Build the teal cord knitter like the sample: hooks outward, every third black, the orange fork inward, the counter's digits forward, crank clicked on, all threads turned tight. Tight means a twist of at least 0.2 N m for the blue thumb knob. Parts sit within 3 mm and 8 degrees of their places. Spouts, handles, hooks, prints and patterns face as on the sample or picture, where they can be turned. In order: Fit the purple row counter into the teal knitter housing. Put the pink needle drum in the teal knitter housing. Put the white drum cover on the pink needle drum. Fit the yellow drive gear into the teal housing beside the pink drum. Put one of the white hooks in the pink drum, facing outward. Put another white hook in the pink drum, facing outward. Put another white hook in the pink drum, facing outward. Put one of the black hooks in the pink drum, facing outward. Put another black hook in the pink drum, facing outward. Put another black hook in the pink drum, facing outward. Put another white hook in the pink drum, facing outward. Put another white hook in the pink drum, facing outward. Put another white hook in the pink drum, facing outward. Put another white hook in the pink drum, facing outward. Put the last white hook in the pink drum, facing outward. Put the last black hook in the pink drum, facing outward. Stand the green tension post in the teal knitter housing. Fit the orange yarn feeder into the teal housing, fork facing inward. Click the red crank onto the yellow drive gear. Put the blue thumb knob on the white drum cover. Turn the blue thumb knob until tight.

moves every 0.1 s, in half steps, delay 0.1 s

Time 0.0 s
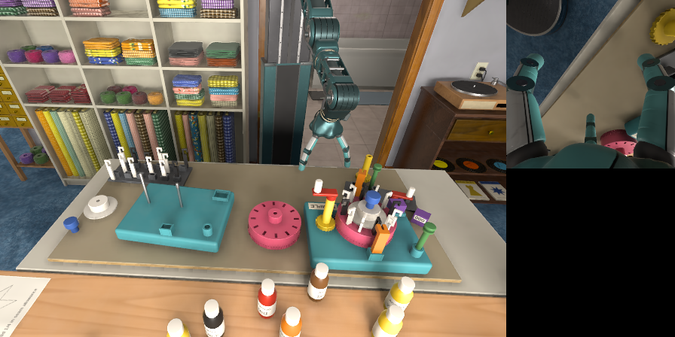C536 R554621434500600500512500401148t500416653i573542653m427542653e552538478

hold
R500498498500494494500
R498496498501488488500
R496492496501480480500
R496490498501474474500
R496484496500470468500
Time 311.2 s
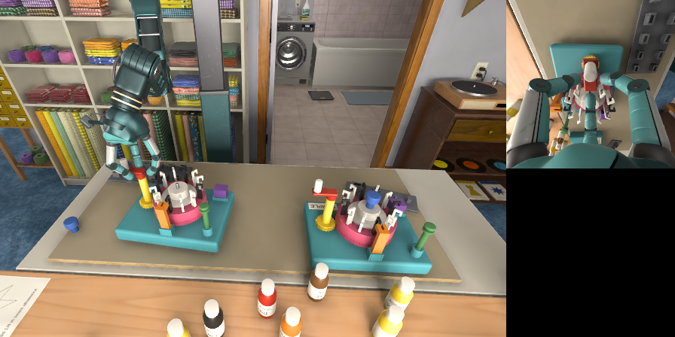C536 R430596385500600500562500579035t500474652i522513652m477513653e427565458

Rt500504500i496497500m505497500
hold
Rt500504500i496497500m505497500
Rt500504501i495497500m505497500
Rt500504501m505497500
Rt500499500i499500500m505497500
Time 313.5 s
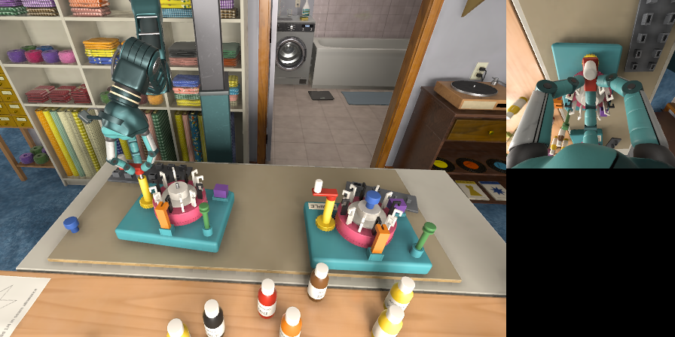C536 R431593385500600500562500579018t500481652i516509652m487507651e427564457

Ri479486487
Ri479486487
Ri479486487
R500500500500502502500i479486487
R502502500500506508500i479486487
R502504500499506510500i479486487
R502506500500504506500i480486487
R500508500i480485487
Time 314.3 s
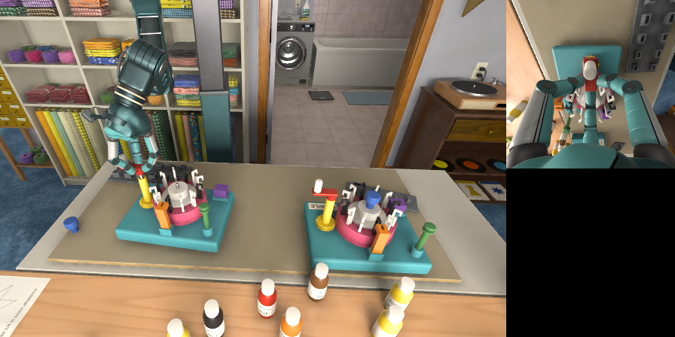C536 R431594385495600500564503577018t500481652i516509652m487507651e429564457

R500508500i480485487m517490490
R498508500i480485487
Ri480485487
Ri480485487
Ri480485487
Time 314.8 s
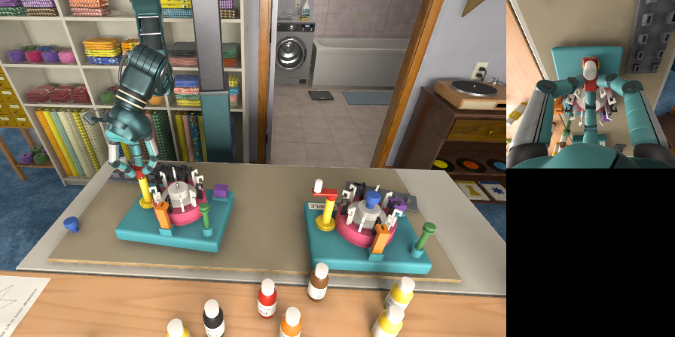C536 R431595385495600500564503576018t500481652i516509652m487507652e429564458

Ri480485487
Ri480485487
Ri480485487
R500502500t501522488i474482482m523487485
R500510500t501523487i473481480m524486483
R500516502t501523487i473481480
R500518502t501523487i473480479
R500522502t501524486i471480478m525486482
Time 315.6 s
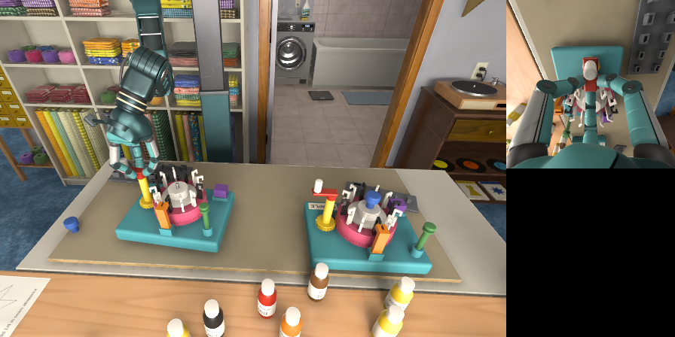C536 R431597385495600499564504576017t500482652i516509652m488507651e429565458

R500528500t501527484i468478474m528484479
R500530500t501530481i466476470m531483475
Rt500531481i463479470m533481471
Rm533481471
Rt500530481
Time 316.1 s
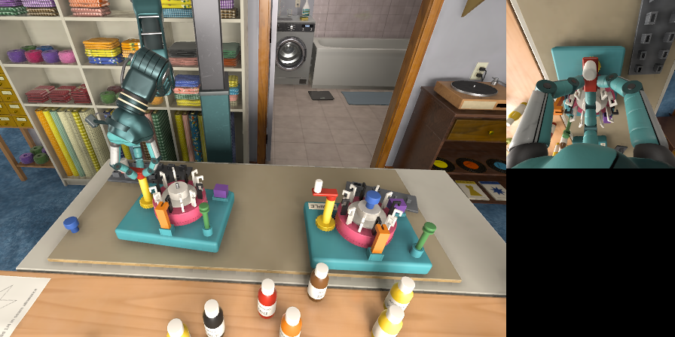C536 R431597385495600498564505576016t500482651i516509651m489506650e429565458

hold
hold
R498520502
R498516502
R498510502
R498506502
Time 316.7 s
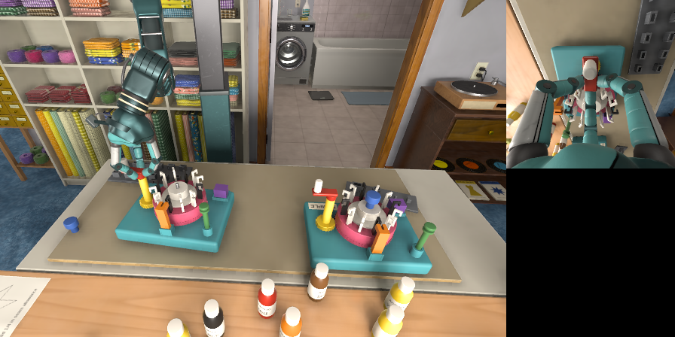C536 R431597385495600499564504576015t500482651i516509651m490506649e429565458

R500500500
R500496500
hold
hold
hold
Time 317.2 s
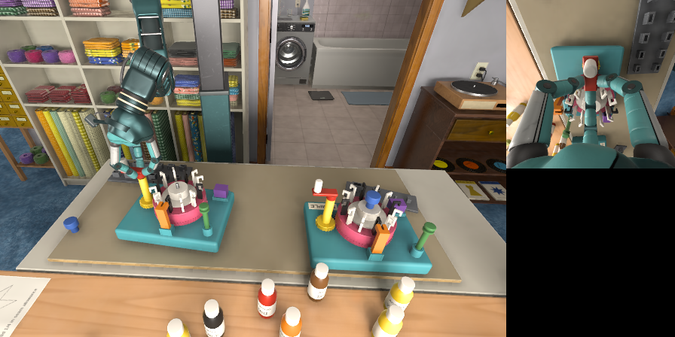C536 R431597385495600500564503576015t500482651i516509652m490506649e429564458

R500498500
hold
hold
hold
hold
R500492502500500502500
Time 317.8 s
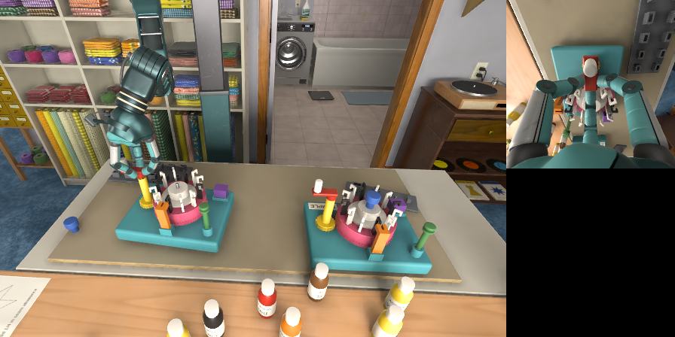C536 R431596385495600500564503576015t500482651i516509652m490506649e429564458

R500486500502500504500
R502482500502500504500
R502482500502500504500i463478468m531482473
R502482502502500504500
R500484500500500504500
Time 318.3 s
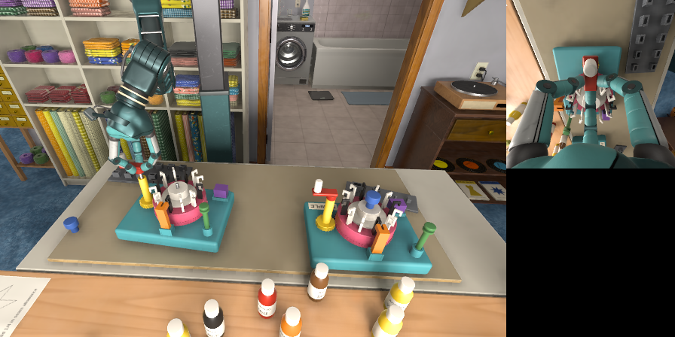C536 R431593385492600501564505576015t500482651i516509652m490506649e430563457

R500490500
R500496500
hold
hold
R500510500500500502500
R500518500
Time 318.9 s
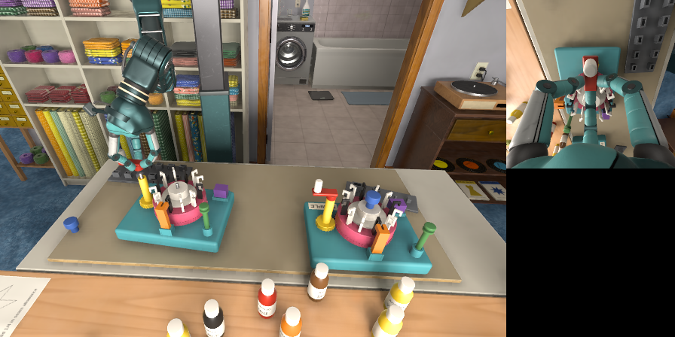C536 R431591385491600501564506576015t500482651i516509652m490506649e431562456

R500520502
R500516500
R500512500
R500510500
R500506502
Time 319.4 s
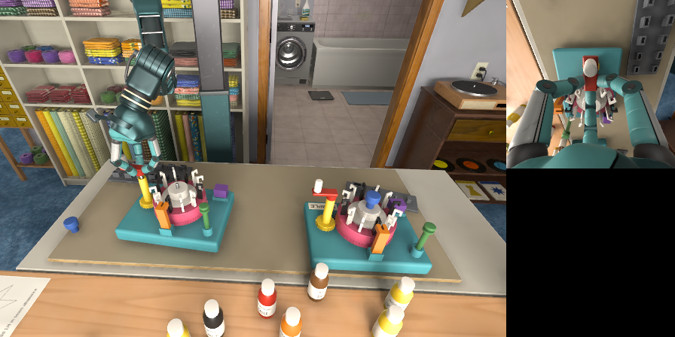C536 R431595385490599501564506576015t500482651i516509652m490506649e431563457

hold
R500500500
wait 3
R500502500t500531480i462477466m532482472
Rt500532480i461477466m533481472
R500506500m533481471
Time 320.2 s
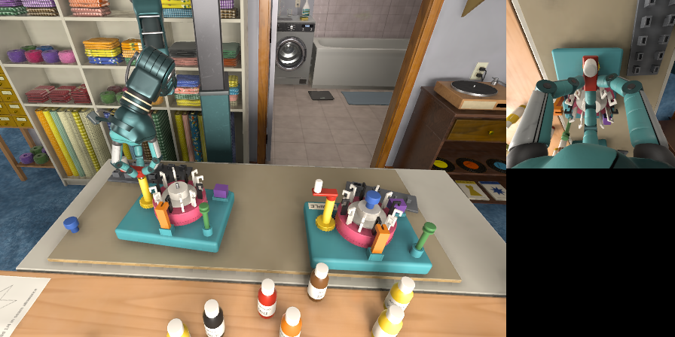C536 R431596385490599501564506576015t500482651i516509652m490506649e431563457

R500510500
R500514502
R500514502
R500518500
R500522500
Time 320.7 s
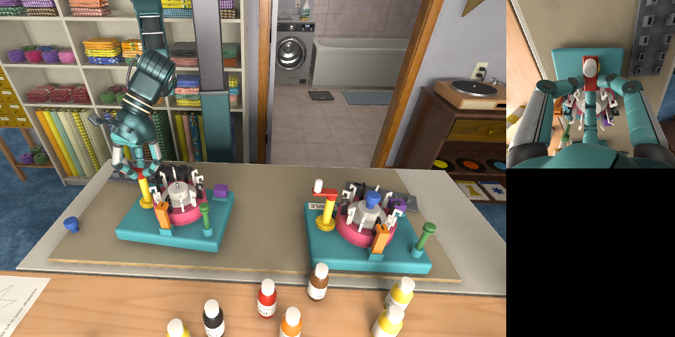C536 R431597385490599500564507576015t500482651i516509651m490506649e431564458

R500528500
R498530500
R496530502504500500500
hold
hold
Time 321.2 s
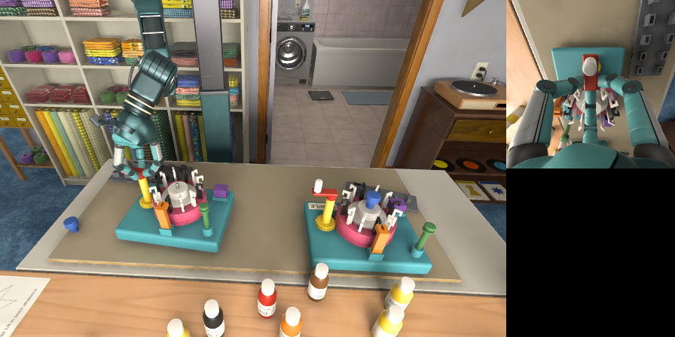C536 R432598385489599499564508576013t500482651i516509651m493504648e431564458

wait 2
R496522502
R496516502
R496512502
R496506502
R496502502
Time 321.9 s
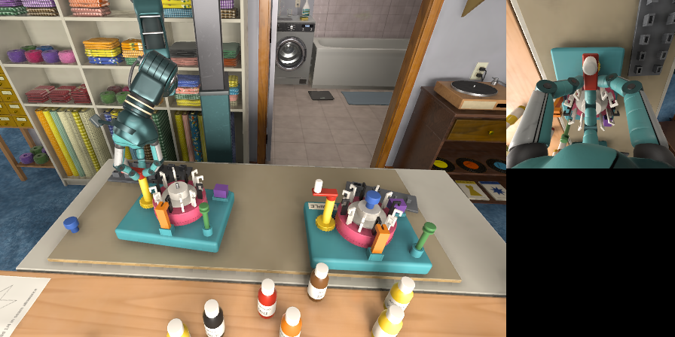C536 R432598385489599500564507576012t500482651i516509651m493504647e431564458

R498498502
hold
R498498500
hold
hold
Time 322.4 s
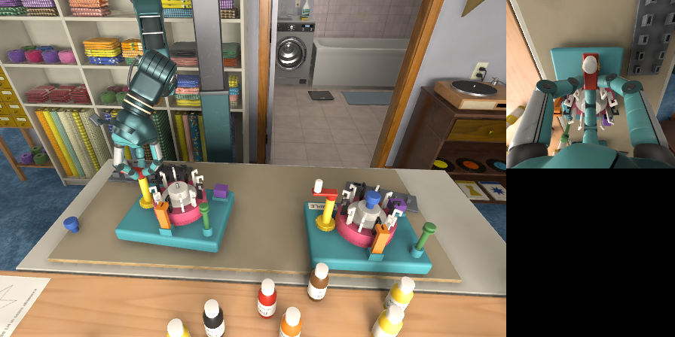C536 R432597385489599501564506577012t500482651i516509652m493504647e431563458

hold
hold
R498500502
hold
R498500500
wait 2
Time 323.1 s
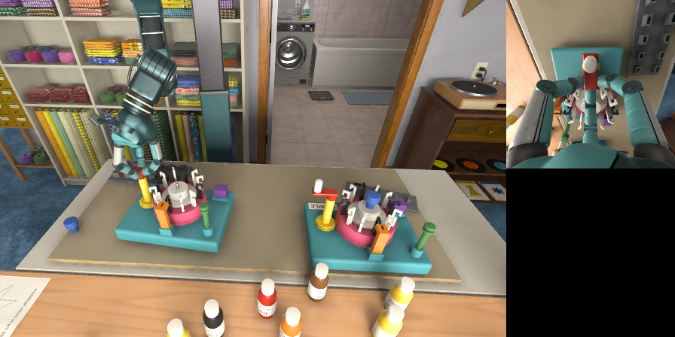C536 R432597385490599501564506577012t500482651i516509652m494504647e431563457

Rt500533479
R500502500t500526485i468482476m524486481
Rt500509496i488493494m509495495
Rt500499500i500500501m500500501
Rt500499500i501500500m499500500
R500500502t500499499i501500499m499500499
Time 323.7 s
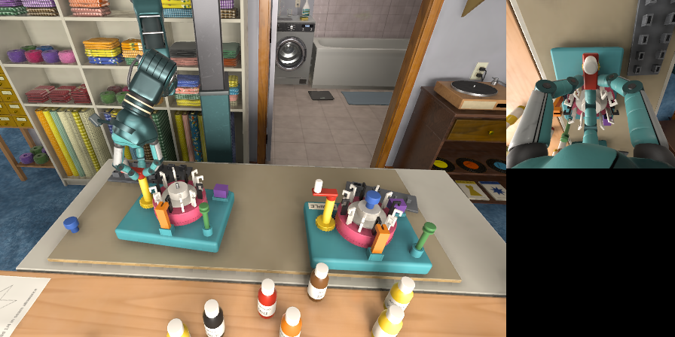C536 R432597385490599501564506576016t500480652i517510653m492505649e431563457

Rt500499499i501501499m499501499
Rt500495499i504502499m493504500
R500500500t500493501i505503500m488507503
Rt500494501m488507504
Rt500498501
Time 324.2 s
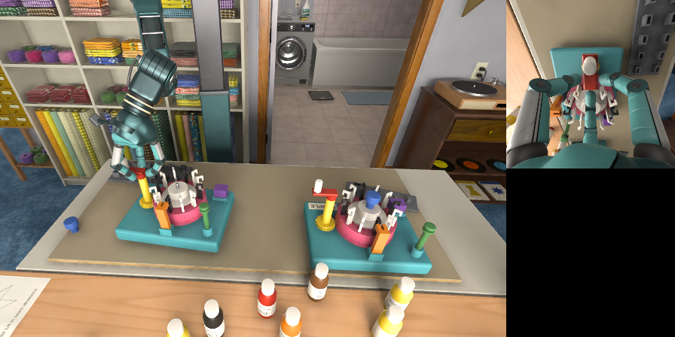C536 R432597385490599501564506576030t500474652i522513652m483510650e431563458

hold
R496496502498500494500t500501500m498501501
R492490504499500488500
R488488503499500486500
R488488501499500486500
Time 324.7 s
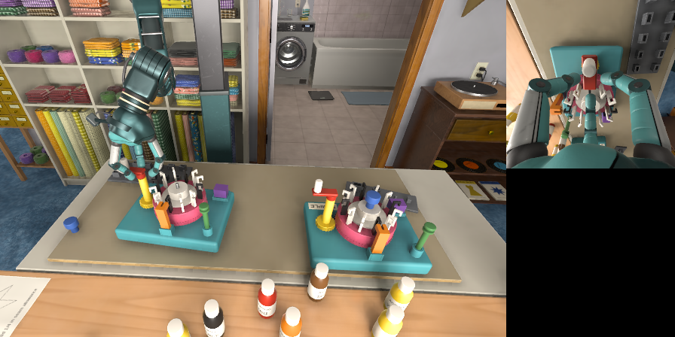C536 R431596385495600500564503576036t500473652i523513652m478513652e430564458

R492488502
R498486500
R502486500
R502486500
hold
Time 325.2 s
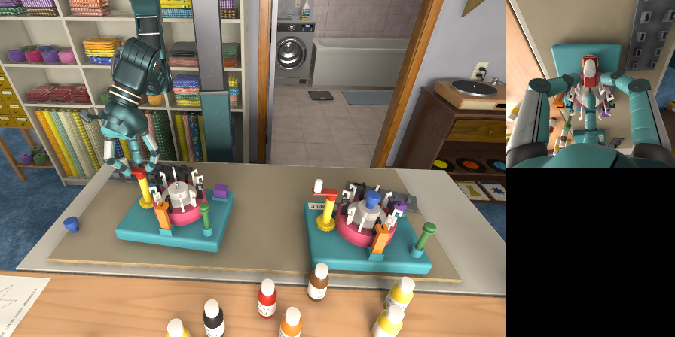C536 R430593386500600500564500576036t500473652i523513652m477513652e427564457

hold
hold
Rt500505500i496498500m504498500
hold
Rt500505500m504497500
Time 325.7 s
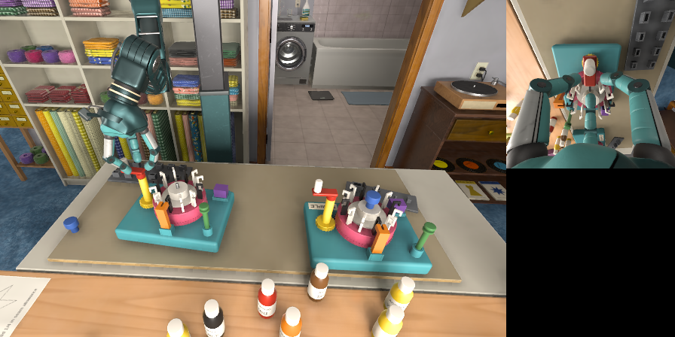C536 R430592386500600500564500576033t500476652i522513652m479512653e428564457

Rt500505500i496498500m505497500
Rt500505500i496498500
Rt500505500i496498500m505497500
Rt500505500i496498500m505497500
Rt500505500i496498500m505497500
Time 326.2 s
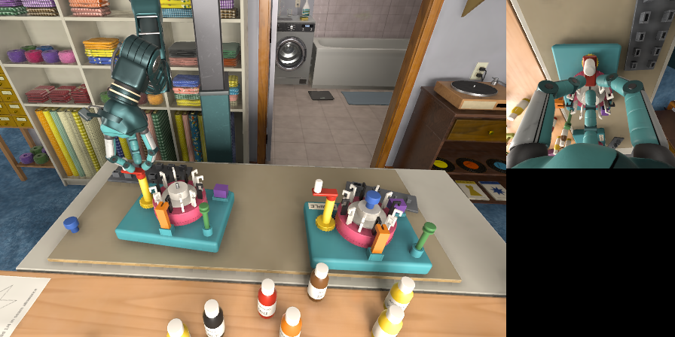C536 R430592386500600500564500576018t500483652i516509652m485508653e427564457

Rt500505500i496498500m505497500
Rt500505500i496498500m505497500
Rt500505500i496498500m505497500
Rt500505500i496498500m505497500
Rt500505500i496498500m505497499
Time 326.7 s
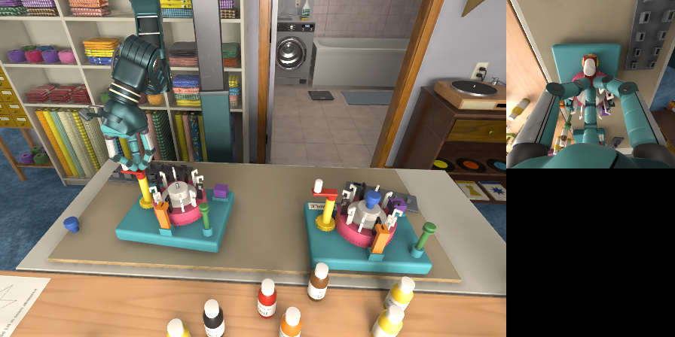C536 R430592386500600500564500576004t500491653i511506652m492504653e427564457

Ri496497500
Ri496497500m503498499
Ri495497500
Rt500506497i495497497m507496496
Rt500507497m508496496
Rt500506497
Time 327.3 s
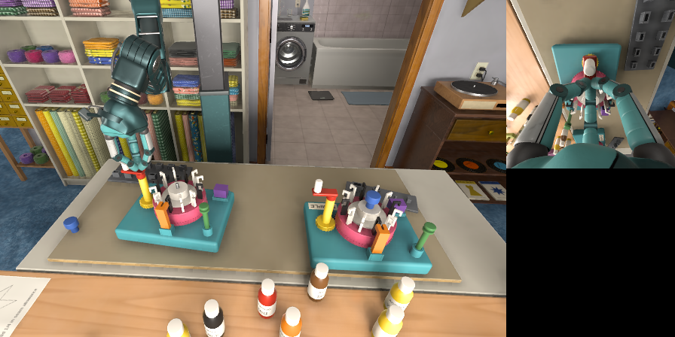C536 R430592386500600500564500576000t500493653i507504653m493504654e427564457

Rt500506497i495497497
R500502500
R500506500
R500510500m507496496
R500512500
R498514502t500505497
R498518502t500512493i486492491m515492490
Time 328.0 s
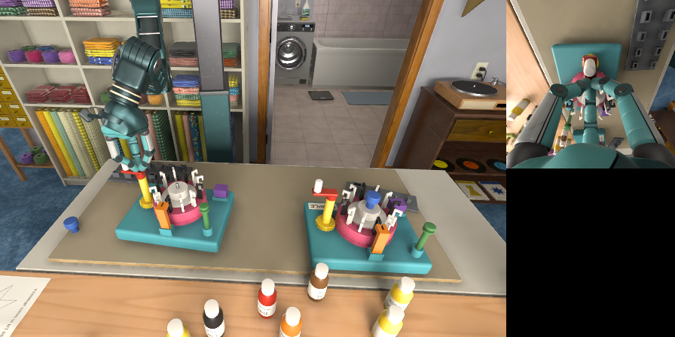C536 R430593385500600499564501576000t500493653i508504653m494504653e427564457

R498524500t500525484i472484477m529483475
R498528500t500535473i462478460m540477458
R498530502t500535473i462478460m540477457
R498534502m540477458
R498536502
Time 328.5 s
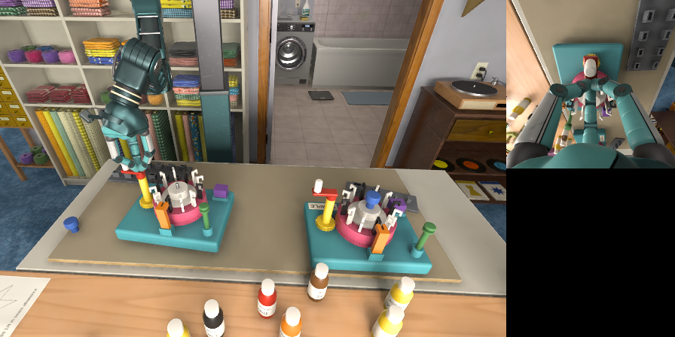C536 R430593385500600498564502576000t500495652i506503651m495503652e427564457

hold
hold
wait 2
R498526502
R498520502
R498512502
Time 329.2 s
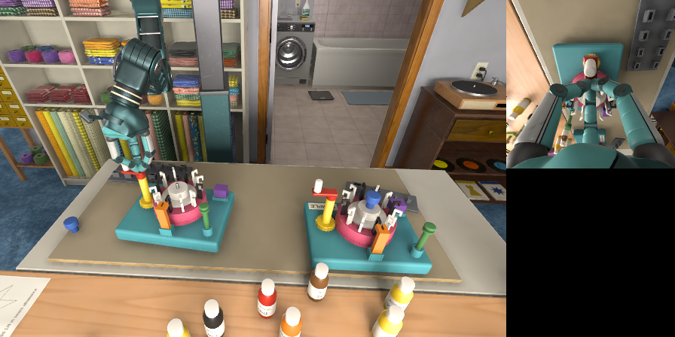C536 R430594385500600498564502576000t500495652i505503651m495503652e427564457

R498504502
R498496502
R498490504
R498490502
hold
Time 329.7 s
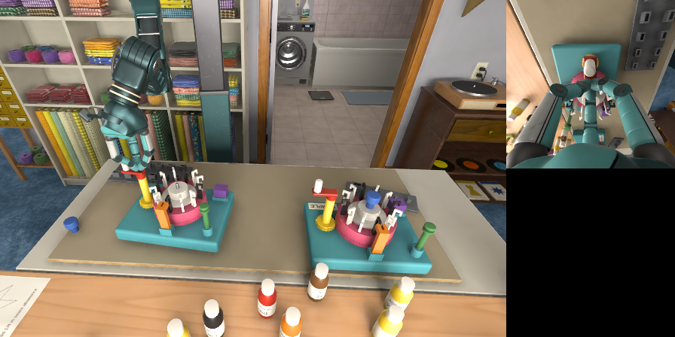C536 R430592386500600500564500576000t500495652i505503651m495503652e427564457

R500498500
hold
hold
hold
R500486502t500532476i465480465m537478462
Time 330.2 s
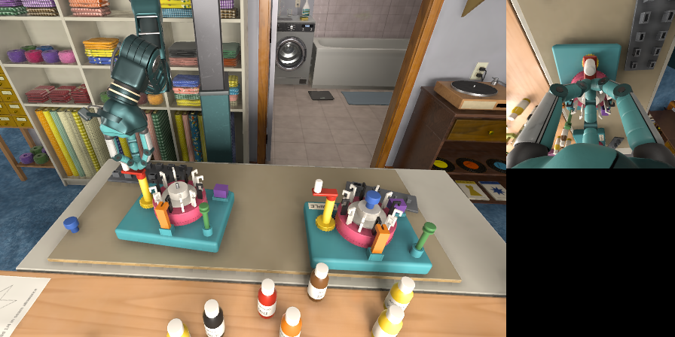C536 R430592385500600500564500576000t500495652i505503651m495503652e427564457

R500470500t500526481i471483473m532482470
R498456498t500520486i478487481m525485479
R494456496t500514491i485491488m518490487
R479464487500498500500t500507495i493496494m510494493
R459478476502494502500t500503498i497499498m505497497
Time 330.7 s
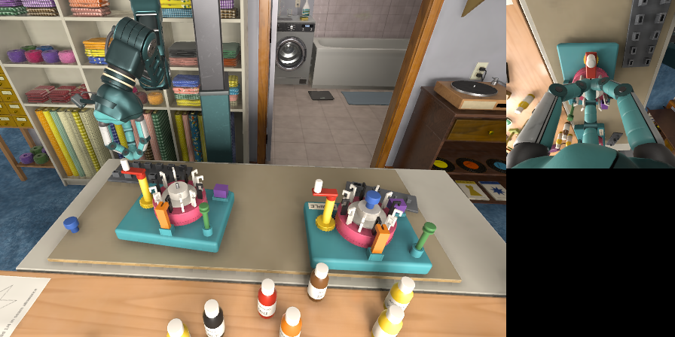C536 R429583385500600500564500577000t500494652i506504651m494503653e428561454

R438496465502492504500t500496499i503502500m498501499
R424510460502492504500t500484500i513508501m486508500
R414524462502492502500t500476500i520511501m479512500
R410536463500492500500m481511501
R411548470498492498500
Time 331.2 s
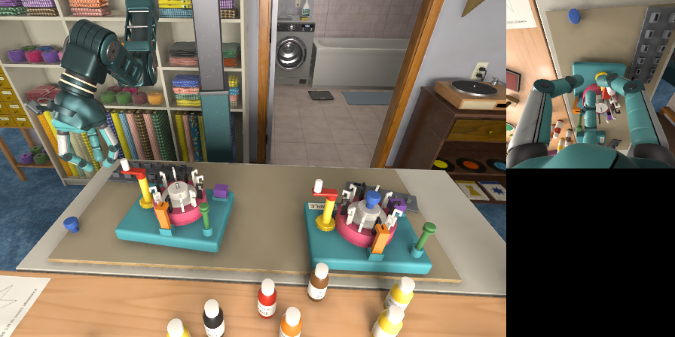C536 R411585376497600502559500581032t500474652i521512652m480512652e420556449

R415558476498494498500t500497500i504502500
R423568484498496498500t500501500m499500500
R428574488498498498500
R442580493496498498500i499500500
R458580496
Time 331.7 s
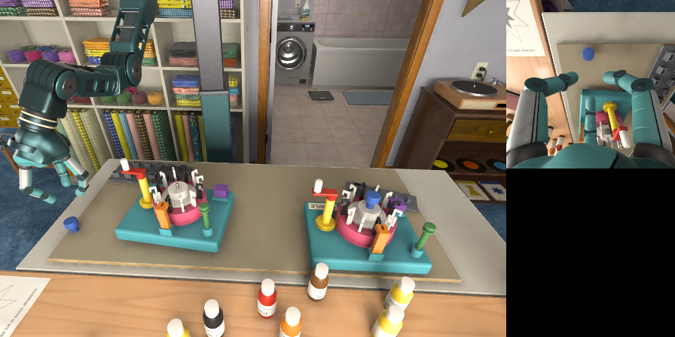C536 R390602370499600501555499583045t500469652i527516652m473516653e407556449

R476572501m501499499
R488558501498500500500
R496540500t500501500i499499500
R500526500m501500500
R500512500
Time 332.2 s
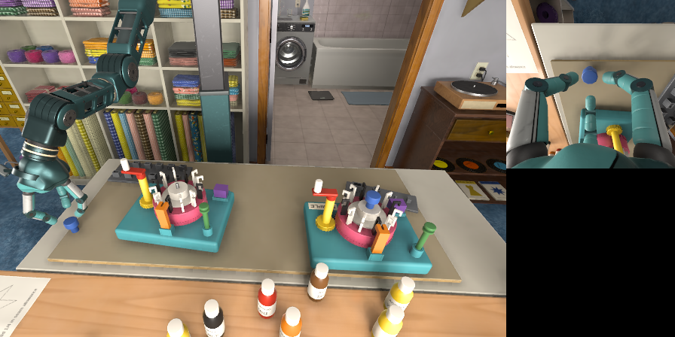C536 R386617370500600500555500584043t500470652i526515652m474515652e404558451

hold
R500500500
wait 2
R500506498500502500500
R498514498500504500500
R498522498
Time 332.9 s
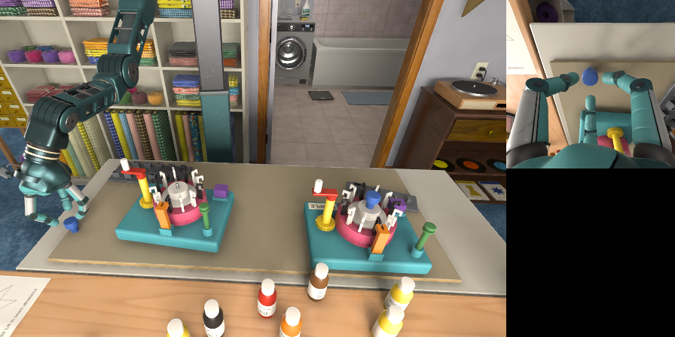C536 R386619370500600500555500583042t500470652i525515652m474515652e404558451

R500526500
R500524500
R500518500
R500510500
hold
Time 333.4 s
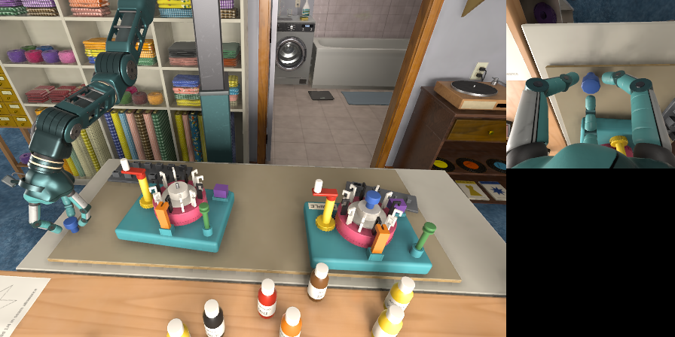C536 R385624370500600500556500583042t500470652i525515652m474515652e404556449

hold
Rt500502500i498499500m502499500
Rt500504500i496498500m504498500
hold
Rt500504500i496498500m504498500
Rt500504500i496498500m504498500
